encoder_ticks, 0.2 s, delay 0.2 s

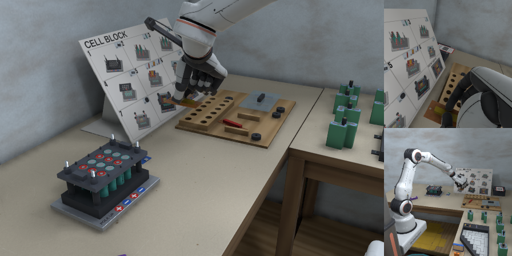R joints 13 20 99 -61 45 98, 710 -247 107, 36 3 -93, 12 -99 1, 0, tips 25 52 154, 26 80 157, 9 64 89, -14 61 80, -31 59 72. Torso joints 395. Base. Camera 173 497 469, 51 -74 -44, -83 -56 0
2201,2275,3171,1359,2566,3162,0,25,52,154,26,80,157,9,64,89,-14,61,80,-31,59,72,395,0,0,2048

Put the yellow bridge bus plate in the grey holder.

2080,2228,3208,1327,2673,3216,0,26,58,152,27,74,153,9,63,89,-15,61,80,-30,59,73,395,0,0,2048
